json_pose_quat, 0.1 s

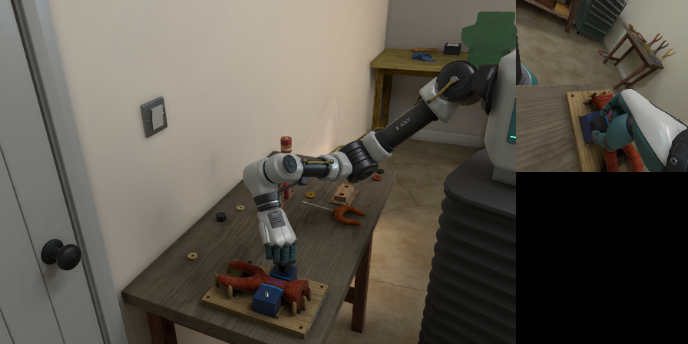R 474 -368 81, 0 0 -100, 43 90 0, 16, tips 15 25 124, 15 67 125, 7 43 74, -10 41 65, -21 39 59. Base. Camera 1110 207 755, -62 -64 -44, -70 71 -4
{"arm": {"position": [0.474, -0.368, 0.081], "rotation": [0.000, -0.220, -0.975, 0.000], "gripper": 0.016, "thumb": [0.015, 0.025, 0.124], "index": [0.015, 0.067, 0.125], "middle": [0.007, 0.043, 0.074], "ring": [-0.010, 0.041, 0.065], "little": [-0.021, 0.039, 0.059]}, "base": [0.000, 0.000, 0.000]}

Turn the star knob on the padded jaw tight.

{"arm": {"rotation": [0.001, -0.329, -0.944, -0.001], "gripper": 0.001, "thumb": [0.020, 0.065, 0.106], "index": [0.022, 0.027, 0.105], "middle": [0.007, 0.043, 0.071], "ring": [-0.010, 0.041, 0.063], "little": [-0.020, 0.040, 0.056]}}
